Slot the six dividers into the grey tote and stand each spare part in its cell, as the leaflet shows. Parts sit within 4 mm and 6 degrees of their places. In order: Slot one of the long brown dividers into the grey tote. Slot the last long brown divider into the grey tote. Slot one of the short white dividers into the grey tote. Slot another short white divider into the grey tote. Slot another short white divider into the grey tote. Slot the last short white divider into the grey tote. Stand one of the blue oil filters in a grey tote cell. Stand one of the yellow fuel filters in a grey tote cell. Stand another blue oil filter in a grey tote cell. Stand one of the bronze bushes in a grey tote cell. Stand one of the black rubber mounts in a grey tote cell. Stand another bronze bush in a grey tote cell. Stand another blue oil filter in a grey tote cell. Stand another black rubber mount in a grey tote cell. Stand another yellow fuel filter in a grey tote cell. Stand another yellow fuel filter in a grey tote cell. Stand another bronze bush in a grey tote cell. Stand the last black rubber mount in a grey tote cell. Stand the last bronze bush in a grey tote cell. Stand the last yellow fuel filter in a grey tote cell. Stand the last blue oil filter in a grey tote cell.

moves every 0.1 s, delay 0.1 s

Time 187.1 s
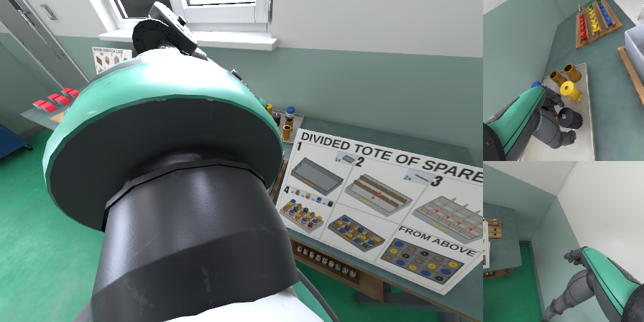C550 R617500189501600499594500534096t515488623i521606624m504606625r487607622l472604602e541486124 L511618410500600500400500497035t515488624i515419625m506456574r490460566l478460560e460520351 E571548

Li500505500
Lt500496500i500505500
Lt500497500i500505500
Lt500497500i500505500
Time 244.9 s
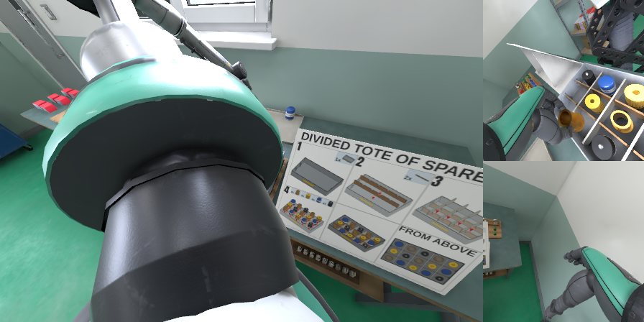C550 R617500189501600499594500534096t515488623i521606624m504606625r487607622l472604602e541486124 L505600359500600500433500575019t515479625i516434626m507455563r490456555l478458550e451493337 E571548

hold
L500499500
hold
hold
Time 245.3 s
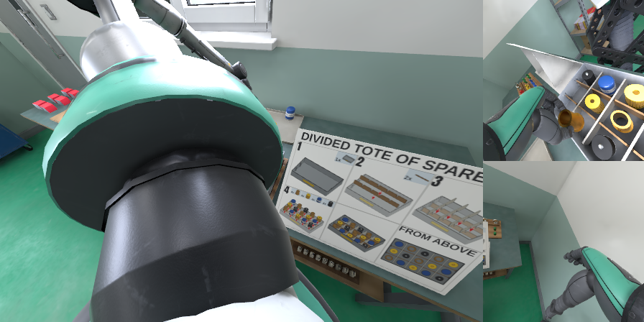C550 R617500189501600499594500534096t515488623i521606624m504606625r487607622l472604602e541486123 L505600359500600500433500575019t515479625i516434626m507455563r490456555l478458550e451493337 E571548

L500508499
L501519499
L502527500
L502529501
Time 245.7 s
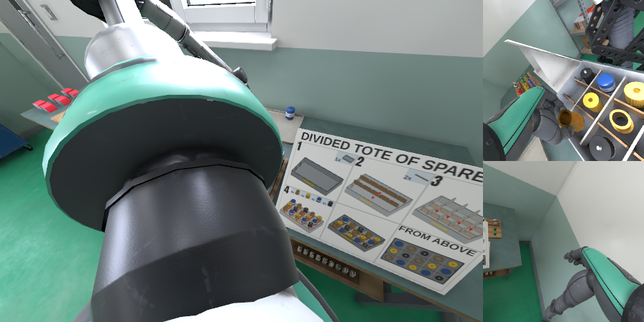C550 R617500189501600499594500534096t515488623i521606624m504606625r487607622l472604602e541486124 L505605359500600500433500575019t515479625i516434626m507455563r490456555l478458550e452495339 E571548

L501524500
L500518499
L499511499
L499508499
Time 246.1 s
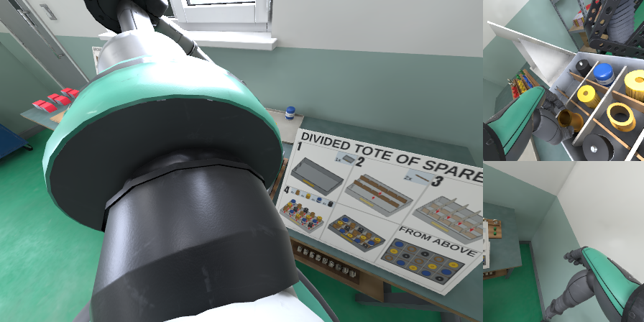C550 R617500189501600499594500534096t515488623i521606624m504606625r487607622l472604602e541486123 L506615359500600500433500575019t515479625i516434626m507455563r490456555l478458550e453502343 E571548

L500504500
Lt502488498
hold
hold
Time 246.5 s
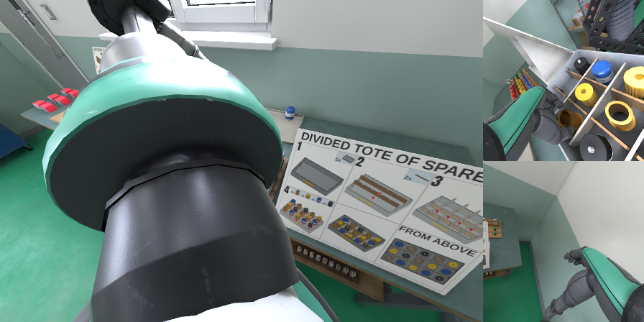C550 R617500189501600499594500534096t515488623i521606624m504606625r487607622l472604602e541486124 L506617359500600500433500575019t515479625i516434626m507455563r490456555l478458550e454504344 E571548

L500499500t501491498i500509498
Lt500497499i500503499
Lt499500500i500499500
Lt500501500i501499500
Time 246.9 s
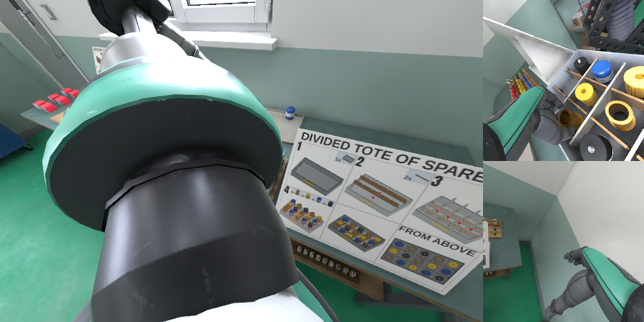C550 R617500189501600499594500534096t515488623i521606624m504606625r487607622l472604602e541486124 L506617359500600500433500575020t516479625i515433626m507455563r490456555l478458550e454504344 E571548

Lt500502500i501498500
Lt500502500i500498500
Lt500504500i500494500m500500502r500501501l500501501
Lt500502500m500501506r500501502l501503503
Lt500499500m500502507r500502506l500501504
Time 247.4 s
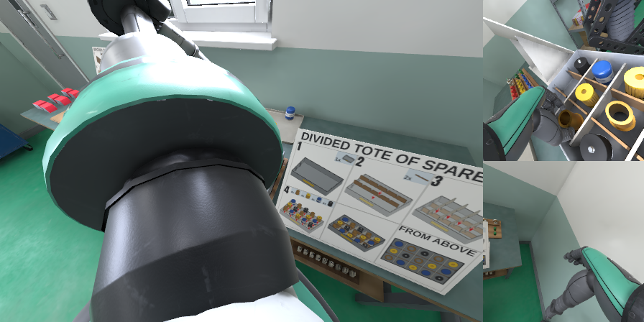C550 R617500189501600499594500534096t515488623i521606624m504606625r487607622l472604602e541486124 L506616359500600500433500575025t515482625i516429626m507455563r490457556l478458551e454504344 E571548

Lm500501507r500501504l501501506
L500498500m500500506r500502506l501501505
L500489500i499500500r500501505l500500503
L500477500l500500502
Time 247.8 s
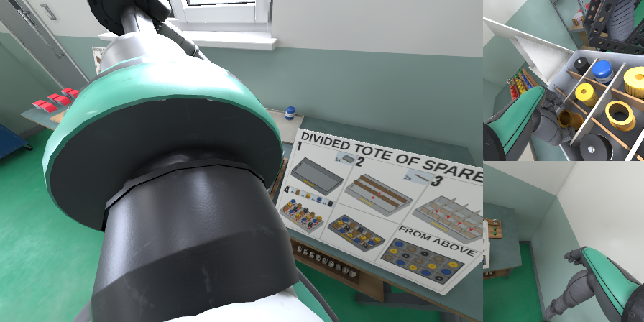C550 R617500189501600499594500534096t515488623i521606624m504606625r487607622l472604602e541486124 L506616359500600500433500575025t515482625i516426626m507457572r490459561l479460557e454504344 E571548

L503464506500498499500l500500502
L506459513499495499500r500500501
L513466528498491498500
L518479540497488497500
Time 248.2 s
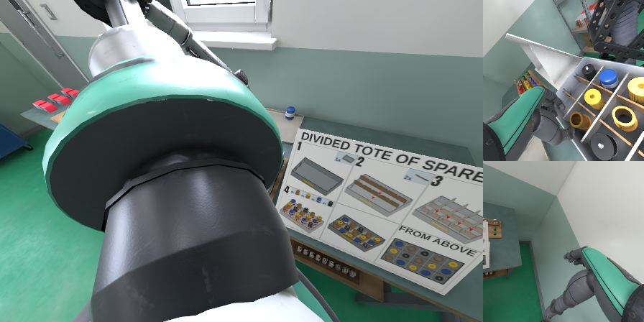C550 R617500189501600499594500534096t515488623i521606624m504606625r487607622l472604602e541486124 L507604362501600500431501573025t515481625i515426626m507457574r490460565l478461559e452496340 E571548

L522490548496486496500
L523496551496486496500
L523498551497485495500
L523498549498485495500
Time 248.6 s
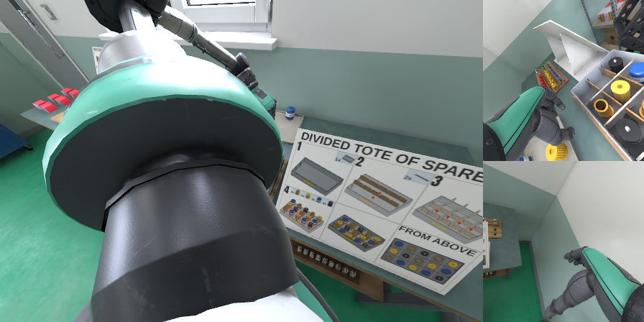C550 R617500189501600499594500534096t515488623i521606624m504606625r487607622l472604602e541486124 L515597379506600495420508559025t515481625i515426626m507457574r490460566l479461560e455503344 E571548

L523501547499486495500
L521507543499487496500
L513515530499490497500
L506519515500493498500
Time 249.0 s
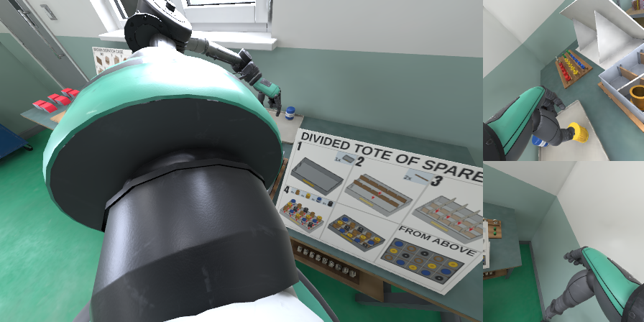C550 R617500189501600499594500534096t515488623i521606624m504606625r487607622l472604602e541486124 L524598398514599493410515542025t515481625i515426626m507457574r490460566l479461560e460518351 E571548

L502514505501496498500
hold
hold
hold
